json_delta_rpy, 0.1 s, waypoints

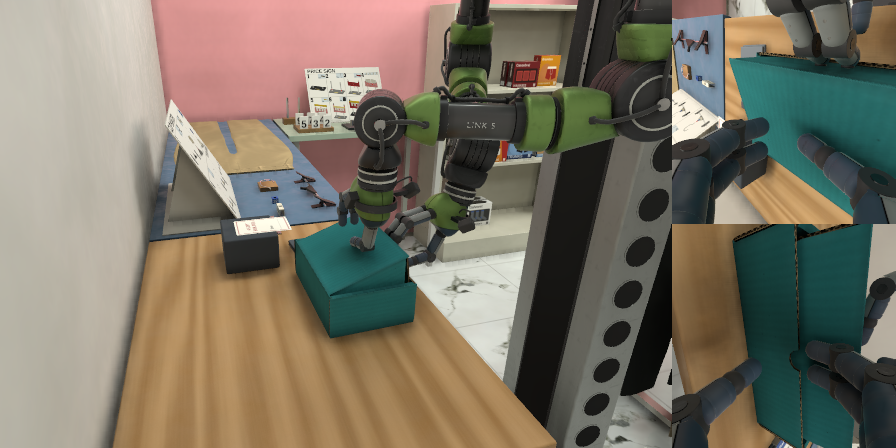R 314 15 74, 81 12 -58, 57 8 82, 38, tips 0 -28 145, 12 27 147, -12 27 147. L 408 17 132, 8 -66 -74, -9 74 -67, 24, tips 0 20 145, 12 -21 147, -12 -21 147. Base. Camera 610 748 464, -21 -90 -39, -97 23 0

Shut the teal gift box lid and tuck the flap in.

{"right": {"position": {"x": -30.0, "y": -18.4, "z": 7.7}, "rotation": {"roll": -0.3, "pitch": 0.6, "yaw": 0.8}, "grip": 0.36, "thumb": {"thumb_x": 0.0, "thumb_y": -2.1, "thumb_z": 0.0}, "index": {"index_x": 0.0, "index_y": 2.3, "index_z": -0.1}, "middle": {"middle_x": 0.0, "middle_y": 6.9, "middle_z": 0.3}}, "left": {"position": {"x": -1.6, "y": -0.3, "z": -6.6}, "rotation": {"roll": 0.2, "pitch": -0.2, "yaw": 0.7}, "grip": 0.38, "thumb": {"thumb_x": 0.0, "thumb_y": 16.6, "thumb_z": 0.6}, "index": {"index_x": 0.0, "index_y": -7.1, "index_z": 0.0}, "middle": {"middle_x": 0.0, "middle_y": -7.6, "middle_z": -0.3}}, "base": {"forward": 0.3, "left": -0.8, "turn_left": 0.0}}
